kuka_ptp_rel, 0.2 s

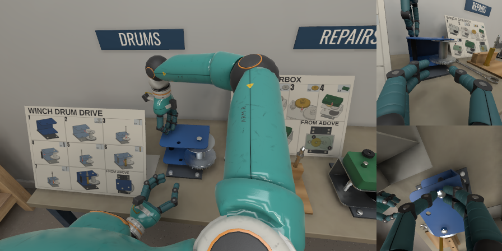R joints 108 47 -94 76 -74 78 -100, 560 -135 144, -1 0 -100, 85 -52 -1, 9, tips 0 -12 147, 12 15 147, -12 15 147. L joints 17 13 -58 112 -59 -31 155, 378 -124 74, 79 -61 0, -61 -79 0, 38, tips 0 28 145, 12 -27 147, -12 -27 146. Torso joints 464. Base. Camera -11 -182 648, 75 -4 -66, -10 -99 -6

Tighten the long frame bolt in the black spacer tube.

R: PTP_REL {A1 0.23, A2 -0.08, A3 -0.35, A4 -0.12, A5 0.35, A6 -0.21, A7 6.81}
R: GRIP(0.0)
R: SET_thumb({thumb_x 0.0, thumb_y 4.6, thumb_z -3.7})
R: SET_index({index_x 0.0, index_y -5.8, index_z -2.2})
R: SET_middle({middle_x 0.0, middle_y -7.2, middle_z -2.4})
L: GRIP(38.1)
